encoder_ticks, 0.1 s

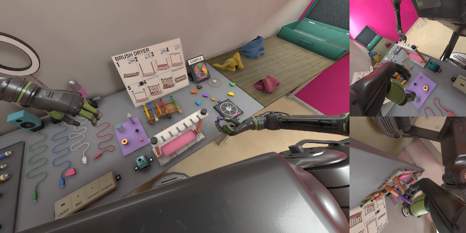R joints 18 92 -70 102 4 55 -72, 325 -315 123, 78 62 -2, -56 69 -45, 7, tips 15 36 124, 24 58 125, 6 59 125, -10 43 56, -22 42 51. L joints 106 70 -99 113 128 -71 -57, 368 220 282, 0 -1 -100, 10 99 -1, 42, tips 15 -18 124, 24 -75 125, 6 -76 126, -10 -40 66, -22 -39 59. Torso joints 448. Base. Head -16 56. Camera 89 -20 625, 53 -15 -83, -27 -96 0
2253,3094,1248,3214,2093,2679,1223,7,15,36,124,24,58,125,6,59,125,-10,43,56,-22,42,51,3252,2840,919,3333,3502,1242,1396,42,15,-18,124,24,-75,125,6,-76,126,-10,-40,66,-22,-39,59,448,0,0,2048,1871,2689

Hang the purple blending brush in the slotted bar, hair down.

2224,3102,1207,3285,2233,2654,1135,0,16,46,121,23,52,123,6,52,123,-10,43,56,-22,42,51,3252,2840,920,3333,3502,1242,1396,42,15,-18,124,24,-75,125,6,-76,125,-10,-40,65,-21,-39,59,448,0,0,2048,1871,2689
